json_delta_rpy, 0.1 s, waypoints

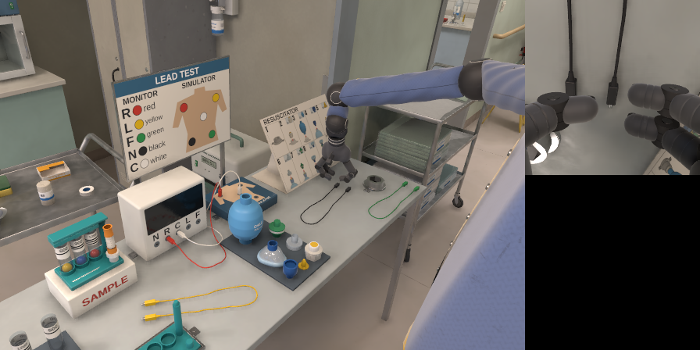R 815 -598 47, 4 -23 -97, 97 23 -1, 24, tips 0 -24 158, 15 22 160, -15 22 160. Base. Camera 31 584 862, 61 -61 -50, -69 -72 2

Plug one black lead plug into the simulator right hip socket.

{"arm": {"position": {"x": 0.4, "y": -3.5, "z": -17.9}, "rotation": {"roll": -0.1, "pitch": 0.2, "yaw": 0.2}, "grip": 0.10, "thumb": {"thumb_x": 0.0, "thumb_y": 4.1, "thumb_z": -1.0}, "index": {"index_x": 0.0, "index_y": -2.5, "index_z": -1.0}, "middle": {"middle_x": 0.0, "middle_y": -2.5, "middle_z": -1.0}}, "base": {"forward": -0.2, "left": 0.7, "turn_left": 0.0}}
